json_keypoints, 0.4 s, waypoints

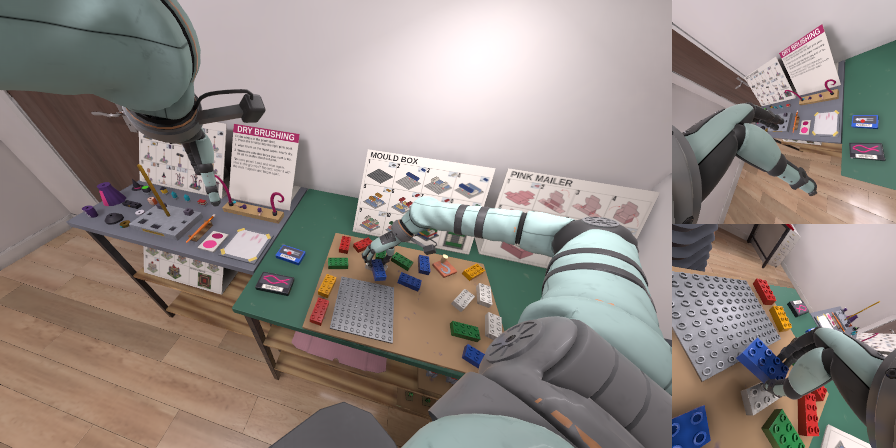R 400 -392 66, 0 0 -100, 41 91 0, 27, tips 13 18 105, 18 57 106, 3 58 105. L 475 -43 399, 0 0 -100, -100 0 0, 81, tips 13 10 103, 18 -89 104, 3 -90 105. Base. Camera 122 -48 595, 61 -41 -67, -52 -85 5
{"right": {"points": [399.9, -391.4, 186.0, 390.8, -413.0, 66.0, 410.1, -370.2, 66.1], "thumb": [12.6, 18.1, 104.5], "index": [17.7, 57.3, 105.6], "middle": [3.4, 58.0, 105.4]}, "left": {"points": [474.5, -43.5, 519.2, 424.2, -43.3, 399.2, 524.8, -43.3, 399.2], "thumb": [12.7, 10.3, 103.3], "index": [17.8, -89.0, 104.3], "middle": [3.5, -89.5, 105.3]}, "base": [0.0, 0.0, 0.000]}

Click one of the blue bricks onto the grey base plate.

{"right": {"points": [396.5, -351.5, 186.6, 398.1, -368.2, 66.7, 395.4, -335.9, 66.5], "thumb": [13.9, 30.6, 101.9], "index": [17.2, 47.8, 103.0], "middle": [3.5, 54.5, 104.4]}, "left": {"points": [474.5, -43.4, 519.2, 424.2, -43.3, 399.2, 524.8, -43.2, 399.1]}}
